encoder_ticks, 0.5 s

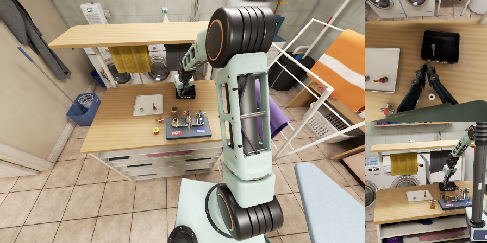R joints -20 38 3 93 -1 22 -8, 642 257 106, 42 19 -89, 50 -86 5, 6. Torso joints 367. Camera -6 146 645, 60 9 -80, 15 -99 0
1819,2475,2081,3108,2031,2295,1959,6,367

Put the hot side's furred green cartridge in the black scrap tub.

1790,2581,2011,3002,2069,2159,2063,0,367
